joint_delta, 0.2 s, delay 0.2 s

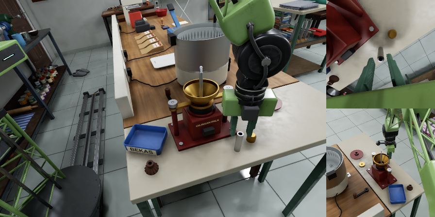R joints 9 64 86 0 29 91, 956 -145 73, 0 0 -100, 98 -17 0, 32. Torso joints 875. Base. Camera 788 -480 461, -8 78 -62, 99 0 -13

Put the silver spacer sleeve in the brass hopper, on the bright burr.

R500519493500487500500 B500500500
